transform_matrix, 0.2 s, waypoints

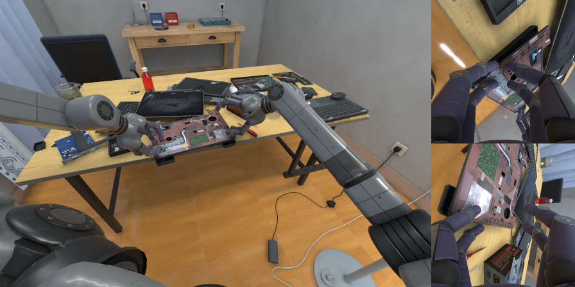R 691 309 90, 0 83 -56, 15 55 82, 85, tips 22 -53 176, 22 52 176, -22 52 176, -22 -52 176. L 447 494 58, 57 5 -82, 78 31 55, 17, tips 22 19 176, 22 -18 175, -22 -19 176, -22 18 176. Camera 123 40 504, 65 37 -66, 49 -87 0
right matrix: -0.988 0.153 -0.001 0.691 0.084 0.552 0.830 0.309 0.127 0.820 -0.558 0.090; gripper: 0.085; thumb: 0.022 -0.053 0.176; index: 0.022 0.052 0.176; middle: -0.022 0.052 0.176; ring: -0.022 -0.052 0.176
left matrix: -0.277 0.777 0.566 0.447 0.951 0.306 0.046 0.494 -0.137 0.551 -0.823 0.058; gripper: 0.017; thumb: 0.022 0.019 0.176; index: 0.022 -0.018 0.175; middle: -0.022 -0.019 0.176; ring: -0.022 0.018 0.176

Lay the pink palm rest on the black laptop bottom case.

right matrix: -0.985 0.173 -0.029 0.682 0.069 0.535 0.842 0.317 0.161 0.827 -0.539 0.075; gripper: 0.087; thumb: 0.022 -0.055 0.176; ring: -0.022 -0.039 0.176
left matrix: -0.270 0.773 0.574 0.450 0.950 0.309 0.031 0.489 -0.154 0.554 -0.818 0.043; gripper: 0.003; thumb: 0.022 0.019 0.175; index: 0.022 -0.007 0.172; middle: -0.022 -0.020 0.177; ring: -0.022 0.018 0.175
